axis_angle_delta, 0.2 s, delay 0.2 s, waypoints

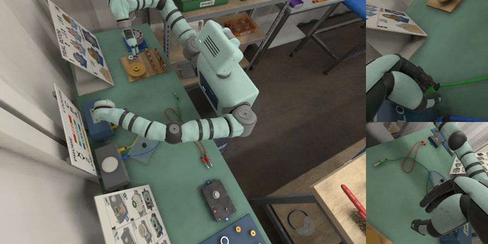R 413 -297 204, 1 0 -100, 0 100 0, 23, tips 13 22 104, 18 57 105, 3 57 105. L 613 -125 41, 0 0 -100, 0 100 0, 8, tips 14 -27 104, 18 -47 106, 4 -48 105. Base. Camera 551 390 859, -27 -35 -90, -90 43 10

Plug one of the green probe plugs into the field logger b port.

right position: 0.2 0.0 -0.1; rotation: -0.27 -0.96 0.01 0.3; gripper: 2.3; thumb: 0.1 0.0 0.0; index: 0.0 0.0 0.0; middle: 0.0 0.0 0.0
left position: 1.3 0.0 0.1; rotation: 0.47 0.54 -0.70 0.6; gripper: 0.0; thumb: -0.2 -1.4 -0.5; index: -0.1 1.2 -0.5; middle: 0.0 0.6 -0.2
base: 0.0 0.0 0.0
